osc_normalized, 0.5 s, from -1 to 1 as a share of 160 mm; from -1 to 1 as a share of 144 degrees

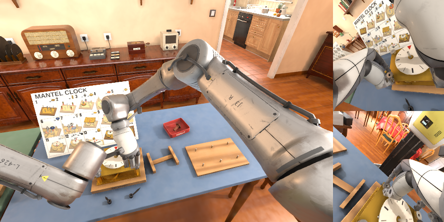R 532 -14 99, -4 0 -100, -99 -15 4, 8, tips 16 33 134, 17 68 135, 7 47 78, -10 43 69. L 539 129 99, 3 2 -100, -91 -41 -3, 8, tips 16 -33 134, 17 -68 135, 7 -47 79, -11 -43 71. Base. Camera 140 -24 638, 76 -23 -61, -28 -96 0

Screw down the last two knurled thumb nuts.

[-0.005, -0.002, -0.007, 0.001, -0.001, -0.438, 1.00, 0.001, 0.007, -0.003, 0.000, 0.000, 0.000, 0.001, 0.002, -0.024, 0.000, 0.001, -0.028, 0.002, -0.002, -0.005, -0.001, -0.001, -0.436, 1.00, 0.007, -0.049, -0.015, 0.007, 0.039, -0.015, 0.001, -0.001, -0.026, 0.000, -0.001, -0.023, 0.000, 0.000, 0.000]
